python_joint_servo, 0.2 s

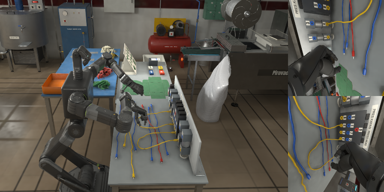R joints 80 23 -89 117 34 -109 42, 447 -105 135, 18 -66 -73, 89 43 -16, 12, tips 15 27 124, 16 66 125, 6 44 74, -10 40 66, -21 39 59. L joints 109 69 -122 128 36 -69 28, 441 354 134, 20 64 -74, -86 47 17, 12, tips 15 -28 124, 15 -66 126, 6 -44 74, -10 -40 66, -22 -39 60. Torso joints 305. Base. Camera 359 -1601 1181, 6 88 -48, 100 -5 3
right.servo_j([1.396, 0.410, -1.559, 2.038, 0.593, -1.895, 0.726])
right.gripper.move(0.012)
right.move_thumb(0.015, 0.027, 0.124)
right.move_index(0.016, 0.066, 0.125)
right.move_middle(0.006, 0.044, 0.074)
right.move_ring(-0.010, 0.040, 0.066)
right.move_little(-0.021, 0.039, 0.059)
left.servo_j([1.894, 1.210, -2.124, 2.243, 0.633, -1.210, 0.491])
left.gripper.move(0.012)
left.move_thumb(0.015, -0.028, 0.124)
left.move_index(0.015, -0.066, 0.126)
left.move_middle(0.006, -0.044, 0.074)
left.move_ring(-0.010, -0.040, 0.066)
left.move_little(-0.022, -0.039, 0.060)
torso.move(0.305)
base.move(0.000, 0.000, 0.000)

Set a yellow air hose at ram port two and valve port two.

right.servo_j([1.450, 0.397, -1.618, 2.053, 0.774, -2.011, 0.895])
right.move_thumb(0.015, 0.028, 0.124)
right.move_index(0.015, 0.066, 0.125)
right.move_ring(-0.010, 0.040, 0.065)
right.move_little(-0.021, 0.039, 0.060)
left.servo_j([1.907, 1.244, -2.142, 2.270, 0.703, -1.365, 0.522])
left.move_index(0.015, -0.066, 0.125)
left.move_middle(0.006, -0.044, 0.073)
left.move_little(-0.021, -0.039, 0.060)
